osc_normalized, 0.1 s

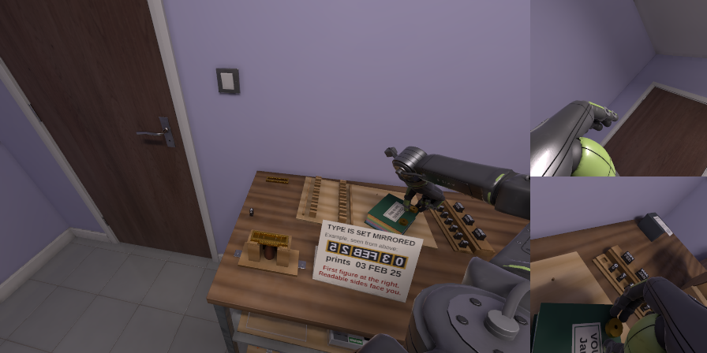R 253 -735 76, -2 0 -100, -43 -90 1, 29, tips 14 25 124, 24 69 125, 6 69 125, -9 40 62, -22 40 56. L 341 377 493, 75 -65 12, -57 -73 -38, 96, tips 15 12 123, 21 -106 124, 4 -106 125, -13 -107 122, -28 -104 102. Base. Head -33 36. Camera 94 -49 571, 68 -44 -59, -54 -84 0

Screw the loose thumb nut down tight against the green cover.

[0.000, 0.000, 0.000, 0.004, 0.000, 0.330, 0.40, 0.000, 0.000, 0.000, 0.000, 0.000, 0.000, 0.000, 0.000, 0.000, -0.003, 0.003, 0.006, 0.000, 0.000, 0.000, 0.000, 0.000, 0.000, 0.000, 0.000, 0.000, -1.00, 0.000, 0.000, 0.000, 0.000, 0.000, 0.000, 0.000, 0.000, 0.000, 0.000, 0.000, 0.000, 0.000, 0.000, 0.000, 0.000, 0.000, 0.000, 0.000, 0.000]
